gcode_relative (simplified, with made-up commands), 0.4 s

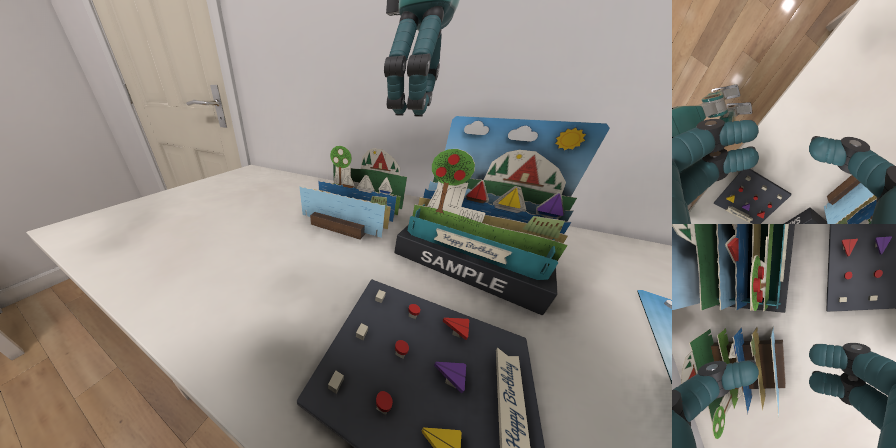R 482 -202 226, 2 -2 -100, -71 71 -3, 36, tips 0 -27 130, 12 26 131, -12 26 130. L 441 219 267, 0 0 -100, 99 -16 0, 36, tips 0 27 129, 12 -26 130, -12 -26 131. Base. Head -15 30. Camera 196 -22 248, 84 -22 -50, -26 -97 0

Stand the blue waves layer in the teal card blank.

T2 G91 G1 X0.0 Y0.0 Z0.0 A0.0 B0.0 C0.0 S36.6
M100 (base) 66.2 46.3 0.2
